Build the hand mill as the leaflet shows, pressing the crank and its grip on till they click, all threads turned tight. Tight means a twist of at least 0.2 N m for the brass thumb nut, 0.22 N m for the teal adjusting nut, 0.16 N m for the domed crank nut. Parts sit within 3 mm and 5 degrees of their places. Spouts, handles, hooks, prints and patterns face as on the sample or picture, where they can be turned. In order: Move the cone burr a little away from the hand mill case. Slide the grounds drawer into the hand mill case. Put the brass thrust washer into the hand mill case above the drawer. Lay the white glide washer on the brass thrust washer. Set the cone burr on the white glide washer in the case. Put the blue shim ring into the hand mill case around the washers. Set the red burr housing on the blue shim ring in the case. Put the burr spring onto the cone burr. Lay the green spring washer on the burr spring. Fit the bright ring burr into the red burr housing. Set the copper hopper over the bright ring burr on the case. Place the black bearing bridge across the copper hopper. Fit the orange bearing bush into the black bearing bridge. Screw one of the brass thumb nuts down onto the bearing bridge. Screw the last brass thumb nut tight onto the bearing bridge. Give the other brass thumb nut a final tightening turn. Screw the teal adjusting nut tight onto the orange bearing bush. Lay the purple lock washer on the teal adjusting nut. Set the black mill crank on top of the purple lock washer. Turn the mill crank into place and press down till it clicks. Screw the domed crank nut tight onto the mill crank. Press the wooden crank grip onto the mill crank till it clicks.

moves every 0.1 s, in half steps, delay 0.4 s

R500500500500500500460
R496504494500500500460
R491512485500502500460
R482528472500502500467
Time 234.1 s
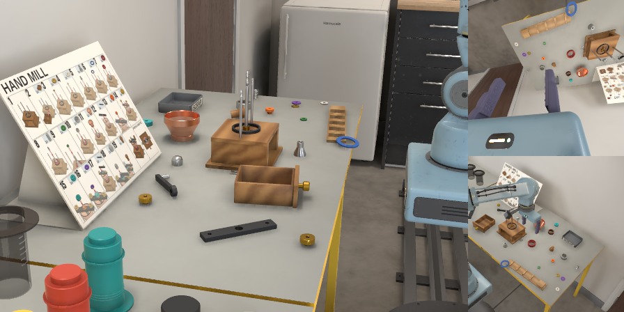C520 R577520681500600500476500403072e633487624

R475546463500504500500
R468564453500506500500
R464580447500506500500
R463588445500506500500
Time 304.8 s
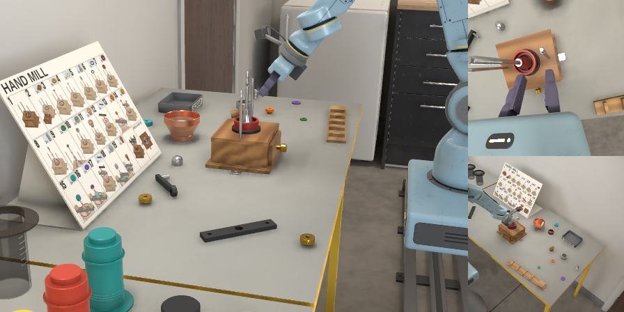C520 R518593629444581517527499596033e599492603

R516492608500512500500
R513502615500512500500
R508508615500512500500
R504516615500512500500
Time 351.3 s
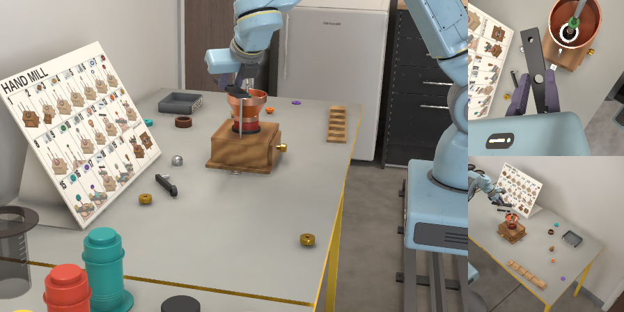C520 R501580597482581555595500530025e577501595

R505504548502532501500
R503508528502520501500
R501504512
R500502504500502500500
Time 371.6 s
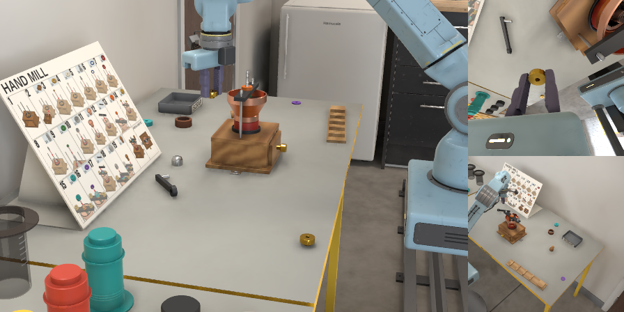C520 R493584591500600500569500573025e565515618

R522498525500494500500
R510500511
hold
hold
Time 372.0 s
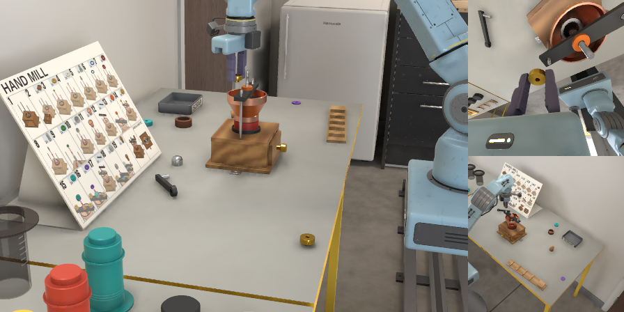C520 R504580605500600500557500582025e579508625

hold
hold
hold
R500500500500498500500
hold
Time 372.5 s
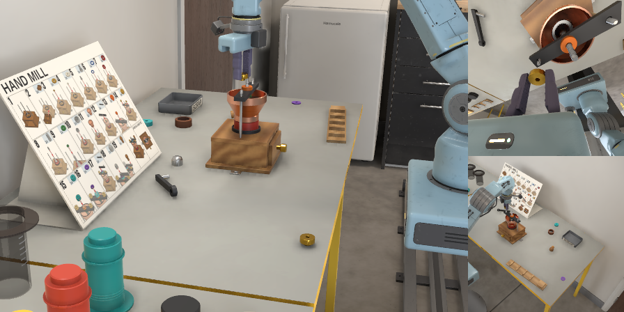C520 R506580607500600500555500583025e582506626

hold
R498510499
R497518501
R497522501
R500520500
R500518500
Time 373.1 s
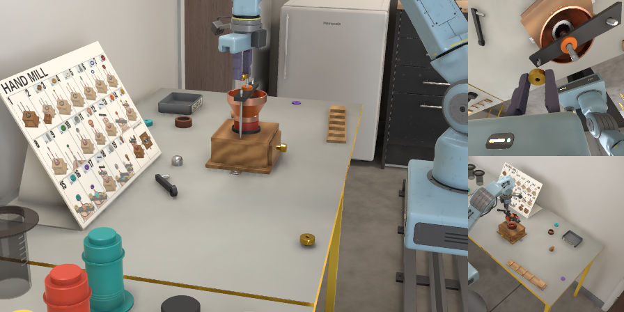C520 R506580607500600500555500584025e582506626

R500518500
R500518500
R500516500e493508510
hold
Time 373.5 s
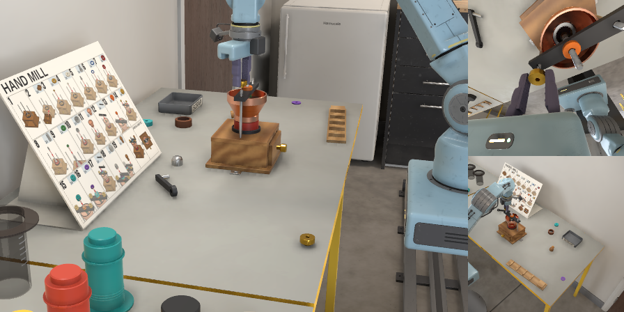C520 R506584607500600500555500584025e581508627

hold
R500502500
hold
R500502500500506500500
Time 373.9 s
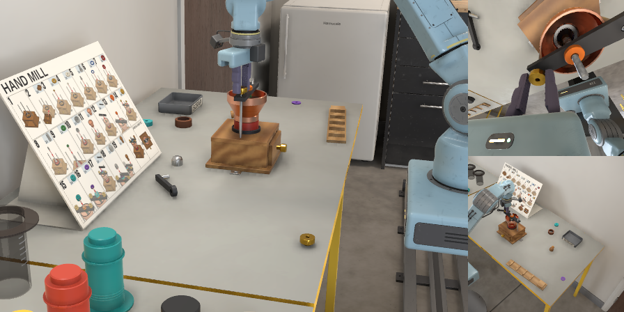C520 R506588607500600500555500584025e580509628

R503502499500528500500
R504502495500556500500
R505502493501582498500
R504502491501596498500
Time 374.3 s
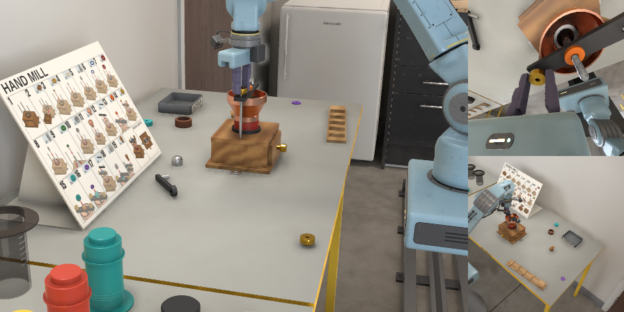C520 R506588607500600500555500584025e580509629

R503502488500602500500
R501500487500606500500
R499500488501606498500
R495500487501608498500e496494470
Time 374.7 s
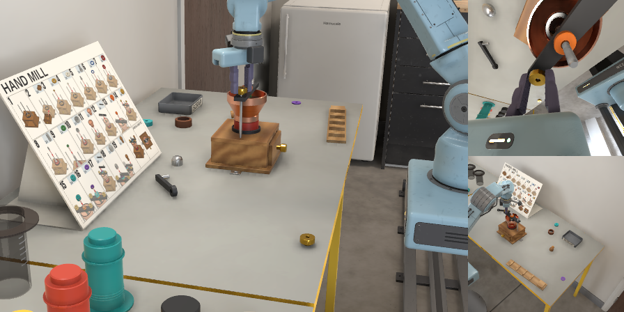C520 R507588606500600500587500550024e580507625

R492500488500608500500e494496473
R490500489500608500500e491496472
R488498493501608498500e489496469
R485498494501608498500e489498471
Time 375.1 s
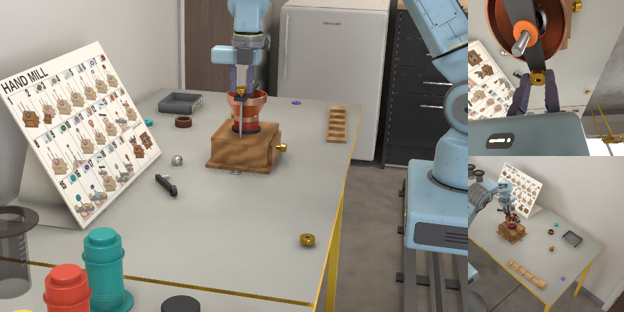C520 R508588604500600500596500473024e580504618

R485498495502608501500e488500473
R483498499502608501500
R482498501502608501500
R482498505502608501500
